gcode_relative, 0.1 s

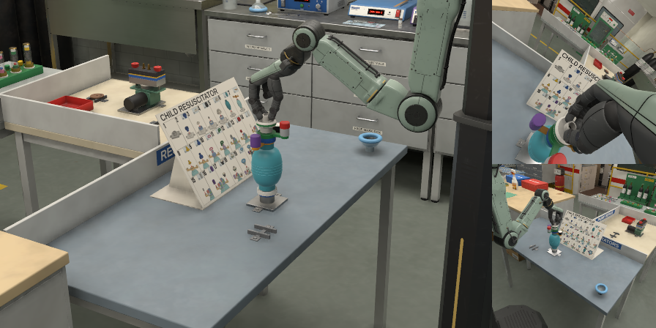R 491 178 276, 0 0 -100, 98 19 0, 11, tips 20 39 148, 31 70 150, 8 69 150, -14 52 67. Base. Camera -982 1617 994, 68 -62 -39, -68 -73 -2

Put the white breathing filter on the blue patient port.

G91 G1 X0.0 Y0.0 Z0.0 A0.0 B0.0 C0.0 S10.7
M100 (thumb) 0.0 -4.0 1.1
M100 (index) 0.5 2.3 0.6
M100 (middle) -0.2 2.0 1.1
